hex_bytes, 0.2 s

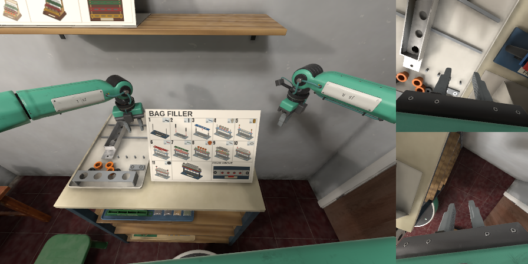R 370 467 511, 0 100 1, 80 0 60, 27. L -282 507 510, 0 100 0, 97 0 23, 43. Base. Camera 625, 0 72 69, 100 0 0

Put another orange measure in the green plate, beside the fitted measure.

800800800800800800C1170760E8DF7FD8096959BD800800800
